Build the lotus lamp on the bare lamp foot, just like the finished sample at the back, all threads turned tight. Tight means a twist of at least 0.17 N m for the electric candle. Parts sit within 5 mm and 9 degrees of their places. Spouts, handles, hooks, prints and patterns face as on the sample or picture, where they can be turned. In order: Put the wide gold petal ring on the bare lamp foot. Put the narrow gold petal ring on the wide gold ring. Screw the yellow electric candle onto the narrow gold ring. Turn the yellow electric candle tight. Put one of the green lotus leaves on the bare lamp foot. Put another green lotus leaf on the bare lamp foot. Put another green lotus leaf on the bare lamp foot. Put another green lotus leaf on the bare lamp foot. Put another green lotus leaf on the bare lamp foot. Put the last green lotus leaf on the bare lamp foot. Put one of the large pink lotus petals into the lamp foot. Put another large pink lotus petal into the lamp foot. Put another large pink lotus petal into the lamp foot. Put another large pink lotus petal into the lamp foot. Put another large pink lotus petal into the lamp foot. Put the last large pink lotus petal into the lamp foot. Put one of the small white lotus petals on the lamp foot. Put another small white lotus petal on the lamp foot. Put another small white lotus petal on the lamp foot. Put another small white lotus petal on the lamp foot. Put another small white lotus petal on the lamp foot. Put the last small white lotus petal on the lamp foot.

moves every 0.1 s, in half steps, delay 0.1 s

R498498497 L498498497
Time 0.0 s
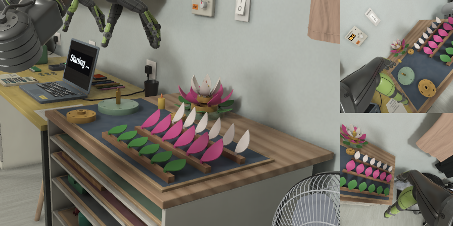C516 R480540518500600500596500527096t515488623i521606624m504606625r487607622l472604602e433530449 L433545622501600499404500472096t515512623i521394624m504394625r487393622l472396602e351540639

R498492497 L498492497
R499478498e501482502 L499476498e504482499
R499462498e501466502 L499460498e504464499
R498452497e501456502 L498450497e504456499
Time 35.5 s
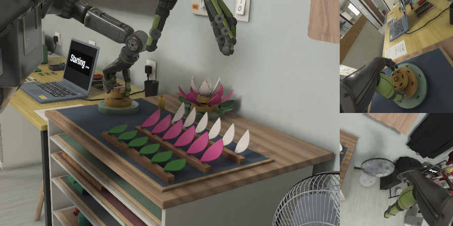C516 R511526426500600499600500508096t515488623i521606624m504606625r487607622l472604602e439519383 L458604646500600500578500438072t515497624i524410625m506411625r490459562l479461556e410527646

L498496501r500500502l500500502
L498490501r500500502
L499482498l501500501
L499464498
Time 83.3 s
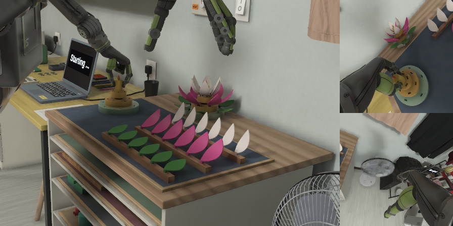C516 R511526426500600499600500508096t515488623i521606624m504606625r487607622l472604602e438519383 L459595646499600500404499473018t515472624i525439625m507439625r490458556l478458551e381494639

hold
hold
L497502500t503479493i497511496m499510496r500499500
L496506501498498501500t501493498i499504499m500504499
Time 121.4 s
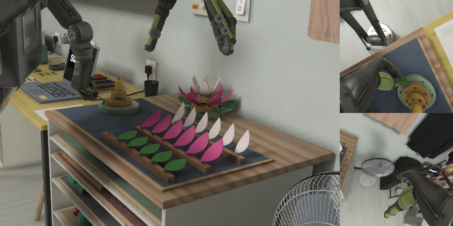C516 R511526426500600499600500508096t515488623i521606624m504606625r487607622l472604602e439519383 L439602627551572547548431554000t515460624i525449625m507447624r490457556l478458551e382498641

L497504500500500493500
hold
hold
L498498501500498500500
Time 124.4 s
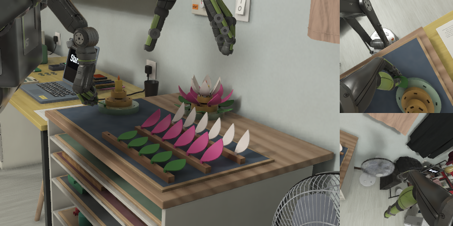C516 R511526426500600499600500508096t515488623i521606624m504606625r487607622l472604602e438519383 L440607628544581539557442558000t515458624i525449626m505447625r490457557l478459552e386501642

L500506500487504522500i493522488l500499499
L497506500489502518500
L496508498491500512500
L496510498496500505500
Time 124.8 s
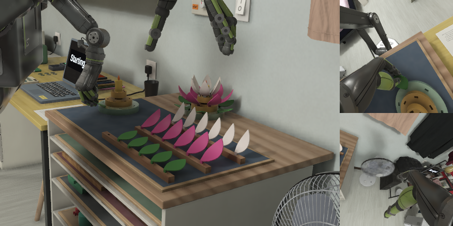C516 R511526426500600499600500508096t515488623i521606624m504606625r487607622l472604602e438519383 L440609628532590530566456561000t516458624i524448626m507446625r490457556l478458551e389505644

L496512498
L496514501
L496514501
L497514500
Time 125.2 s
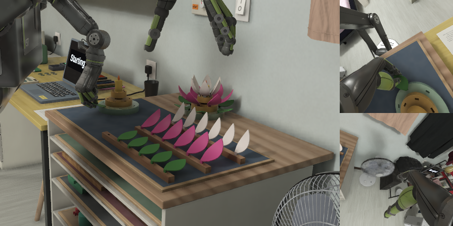C516 R511526426500600500600500508096t515488623i521606624m504606625r487607622l472604602e438519383 L439610628532590530566456561000t515458624i525446626m507446625r490457556l478458551e390506644

Lt507464479i492526487m498519488
Lt505463478i493523489
hold
hold
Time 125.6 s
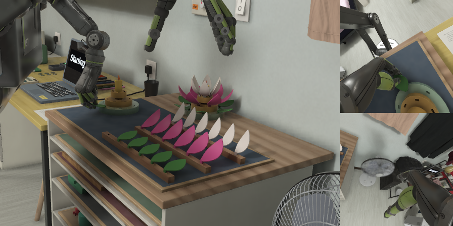C516 R511526426500600500600500508096t515488623i521606624m504606625r487607622l472604602e438519383 L439610628532590530566456561000t515457623i525445627m506445626r490457556l478458551e390507644

hold
L500508503t503480491i496513495m499510494
L500506503t501500500i500501500m500501500
L500502503t500502500i500499500m500498500
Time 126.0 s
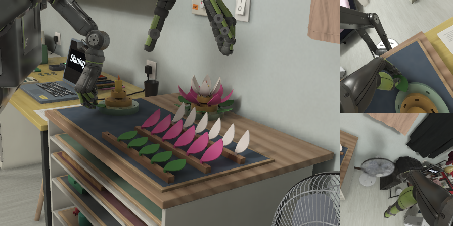C516 R511526426500600500600500508096t515488623i521606624m504606625r487607622l472604602e438519383 L439610628532590530566456561000t515458623i525443627m506444626r490457556l478458551e390507644

L500498503t500504500i500497499m500497499
L500498503t500511500i500491498m500491498r500501502l500501501
L498496501t500513501i500490498m500491499r500503503l501503503
L492492493505500496500t500511501i499494499m500494500r500502506l501502506
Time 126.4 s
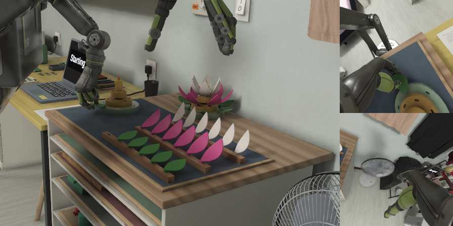C516 R511526426500600499600500508096t515488623i521606624m504606625r487607622l472604602e439519383 L439610628531591529566458562013t515465624i525437626m506438625r490458557l478458551e390507644

L485486484510500490500t500503501i498500500m500499501r500501504l501502505
L482470473515496484500m500501500l500500502
L484458469520488480500i500502500m500502500r500500502l500500502
L497468470515480486500r500500502
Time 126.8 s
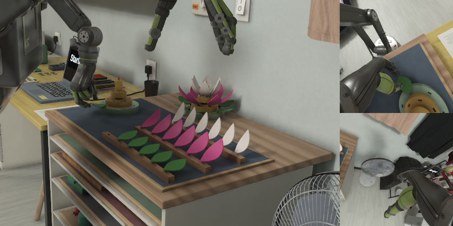C516 R511526426500600499600500508096t515488623i521606624m504606625r487607622l472604602e439519383 L437605624538584538560446559022t515471625i523435625m506435625r490460562l478461556e388502643

L513482470508472494500i500501500r500500502l501501502
L527492470503460498500r500500502l500500502
L535496466502450499500r500500502l500500502
L540496460502440499500r500500502
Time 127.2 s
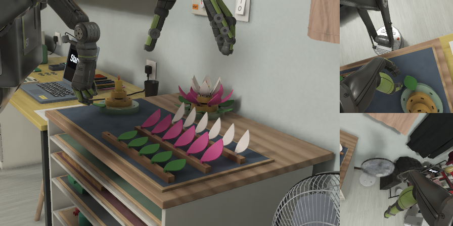C516 R511526426500600499600500508096t515488623i521606624m504606625r487607622l472604602e439519383 L441601617528580553538440571020t515471625i524436625m506436625r490460565l478461559e390507644

L544494452502432499500
L549492448502426499500
L552492449502424499500
L553492448504422499500
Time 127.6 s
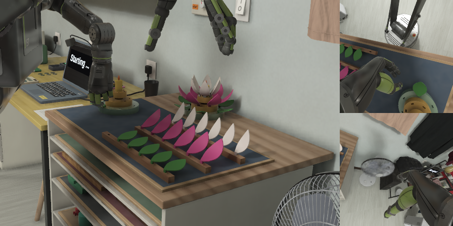C516 R511526426500600499600500508096t515488623i521606624m504606625r487607622l472604602e439519383 L449600607501580560501440580020t515471625i524436625m506436625r490460566l478461560e399520646

L554492449504422499500e578568487
L553494450502422499500
L551492452502422499500
L548492451503422500500
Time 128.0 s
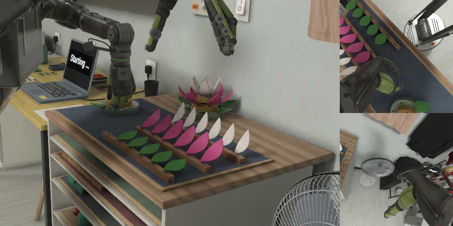C516 R512526426500600499600500508096t515488623i521606624m504606625r487607622l472604602e439519383 L460599595466579551457438566020t515471625i524436625m506436625r490460566l478461560e415535644

L548492454503422500500
L548492454502422499500
L548494454502422499500
L546494455501422502500
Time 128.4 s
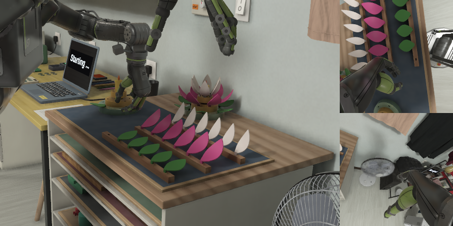C516 R512526426500600499600500508096t515488623i521606624m504606625r487607622l472604602e439519383 L470597584442578524428437529020t515471625i524436625m506436625r490460566l478461560e428545638

L545492456501422502500
L542492459500428500500
L537494462500434500500
L532494469500442500500
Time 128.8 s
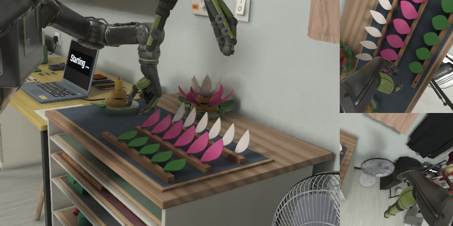C516 R512526426500600499600500508096t515488623i521606624m504606625r487607622l472604602e438519383 L480596573437577489424436486020t515471625i524436625m506436625r490460566l478461560e438550631

L525494474500450500500
L517496480500462500500
L514500485500472500500
L507504490500482500500
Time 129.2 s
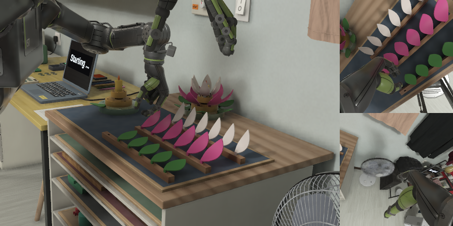C516 R512526426500600500600500508096t515488623i521606624m504606625r487607622l472604602e438519383 L486595566444576468434436462020t515471625i524436625m506436625r490460566l478461560e442553627

L504508495502490499500
L502510499
L498508501
hold
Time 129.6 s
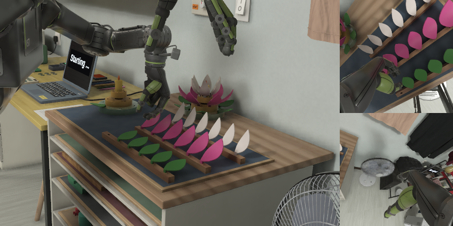C516 R512526426500600500600500508096t515488623i521606624m504606625r487607622l472604602e438519383 L487597565447577465437436457020t515471625i524436625m506436625r490460566l478461560e443555626

hold
hold
L496506498
L493518498499500498500
L490534497
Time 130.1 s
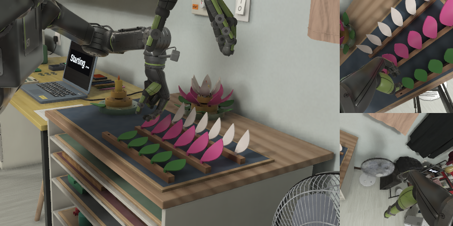C516 R512526426500600500600500508096t515488623i521606624m504606625r487607622l472604602e438519383 L487599564447577465436436457020t515471625i524436625m506436625r490460566l478461560e442555626

L486544495499498498500
L484544492
L480538490499500498500
L478528487499500498500
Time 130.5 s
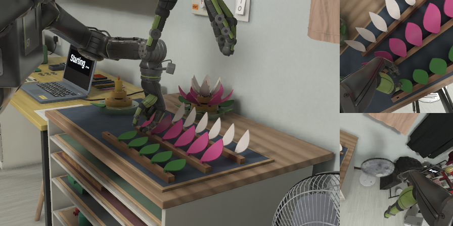C516 R512526426500600500600500508096t515488623i521606624m504606625r487607622l472604602e438519383 L484608563448577464436436457020t515471625i524436625m506436625r490460566l478461560e439559625

L478518487
L483510490
L487508492
hold
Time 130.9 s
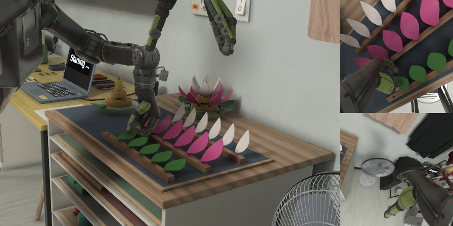C516 R511526426500600500600500508096t515488623i521606624m504606625r487607622l472604602e438519383 L480612560448577464436437457020t515471625i524436625m506436625r490460566l478461560e437561625

L497498500
hold
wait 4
L500498503
hold
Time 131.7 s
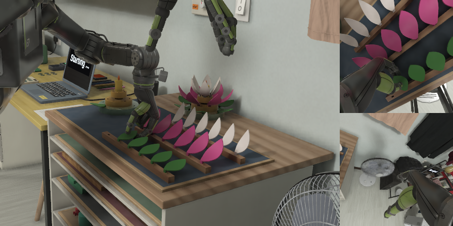C516 R512526426500600500600500508096t515488623i521606624m504606625r487607622l472604602e438519383 L480612560448577463436436457020t515471625i524436625m506436625r490460566l478461560e437561625

hold
hold
Lt500493500i500505500m500505500
L498498501498500501500
L498500501495500504500t500493500i500506500m500505500
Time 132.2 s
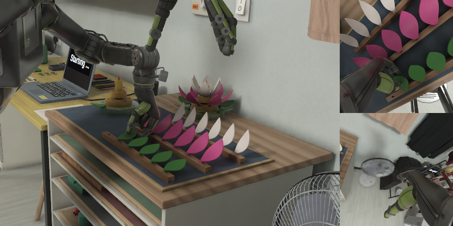C516 R512526426500600500600500508096t515488623i521606624m504606625r487607622l472604602e438519383 L480612560448577463436436457014t515468625i524438626m506439626r490460566l478461560e437561625

L500500503495500506500t500494500i500506500m500505500
L500500503496500508500t500499500i500506500m500505500
L500500503495500506500t500499499i500506500m500505500
L498500501493500508500i500505500m500505500
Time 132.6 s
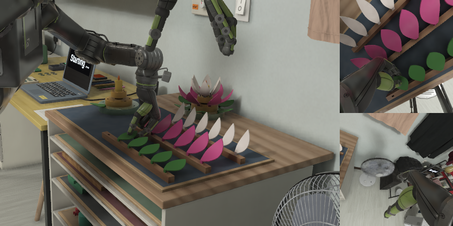C516 R511526426500600500600500508096t515488623i521606624m504606625r487607622l472604602e438519383 L480612560444573461439432459004t515464625i524445626m506445626r490460566l478461560e437561625

L500500503493500508500t501491498i499502499m500501499l501500499e506494501
L498498501496500505500t501487497i499502498m500501498r500499498l501500498
L500498503498500504500t501486497i499503498m500502498r500500497l501500497
L500498503498500504500i499504498m500504498r500500497
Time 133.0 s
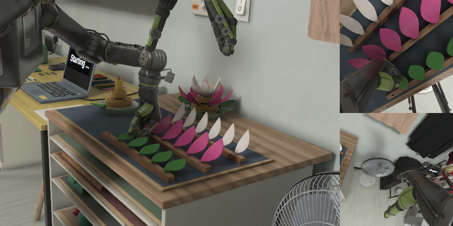C516 R512526426500600500600500508096t515488623i521606624m504606625r487607622l472604602e438519383 L480612560440568458443427462000t515461625i524447625m506446625r490459565l479461559e438561625

L501494504496500505500t501488496i499506498m500505497r500500497l500500497
L502482506493502510500t501487495m499506496r500500497
L503470508490504513500t501486495i498507497m499507496r500500497l500500498
L501464514491510512500t501485495i498508497r500499497l500499498
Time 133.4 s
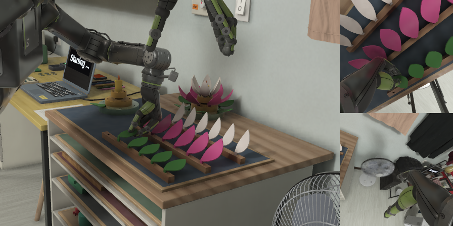C516 R512526426500600500600500508096t515488623i521606624m504606625r487607622l472604602e439519383 L480609560436562456448422466000t515460625i524447626m506446625r490460561l479461555e439560624

L496464521496518508500
L492476526500526503500t502483494i498508497m500507497r500499498l501499498
L490488533500536497500
L487492542501546494500t502483493r500499498l500499498
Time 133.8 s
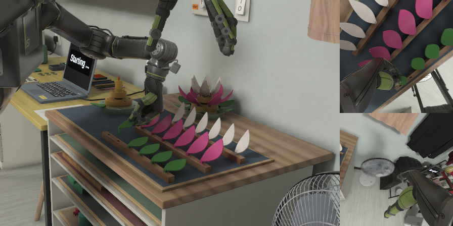C516 R512526426500600500600500508096t515488623i521606624m504606625r487607622l472604602e438519383 L479603566427559466446419476000t515459625i523448625m507447624r490459558l479460553e441557625

L486492551501554494500
L482492559502562493500
L479492566501568492500r499499499l500499499
L477492570498572491500
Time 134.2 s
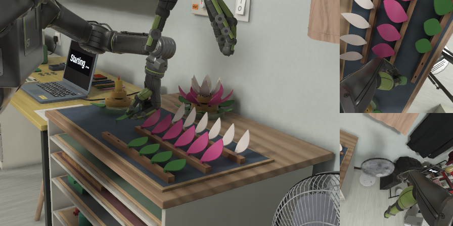C516 R512526426500600500600500508096t515488623i521606624m504606625r487607622l472604602e438519383 L476602579422563500437422501000t515459624i523448625m507447624r490458557l478459551e440553628

L474492569497574490500
L473490570496574491500
L471492572495574494500
L473492570494572492500
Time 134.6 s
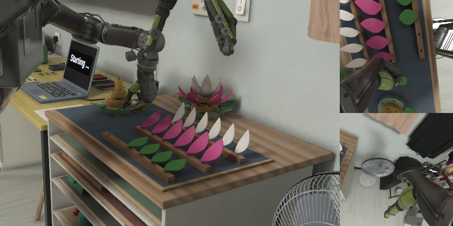C516 R511526426500600500600500508096t515488623i521606624m504606625r487607622l472604602e438519383 L471601596438568539443427537000t515459624i523448625m507447624r490457556l478458551e432547635

L473492568492568493500
L476492561494562495500
L478494554495554496500
L484494545494544499500
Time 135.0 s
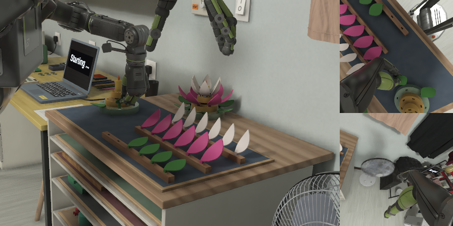C516 R511526426500600500600500508096t515488623i521606624m504606625r487607622l472604602e438519383 L467600611467573560465432564000t515459624i523448625m507447624r490457556l478458551e419538642

L486496535494536499500
L489498526496526498500
L492502519497516500500
L494504509500508500500
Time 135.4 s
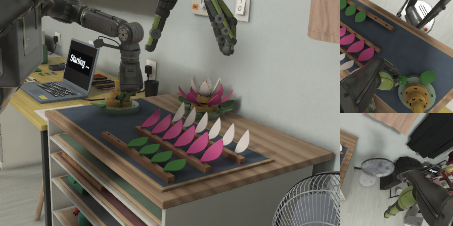C516 R512526426500600499600500508096t515488623i521606624m504606625r487607622l472604602e439519383 L465600618483575564481434573000t515459624i523448625m507447624r490457556l478458551e411531645

L497504502500504500500
L497502500
hold
hold
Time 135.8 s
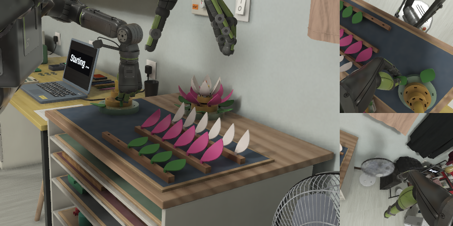C516 R512526426500600499600500508096t515488623i521606624m504606625r487607622l472604602e439519383 L465601619485575564483434573000t515459624i523448625m507447624r490457556l478458551e410530645

L498498501
hold
L497502500506500501500
L497508500514500502500
L499512498518500501500
L499510498517500502500
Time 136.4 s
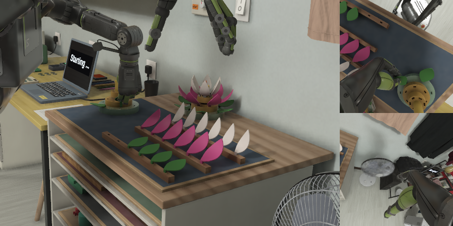C516 R511526426500600499600500508096t515488623i521606624m504606625r487607622l472604602e439519383 L465602620484571569484429569000t515459624i523448625m507447624r490457556l478458551e411532645

L497506500512500503500t502483493i499507497
hold
L497498500502500499500
L497498500
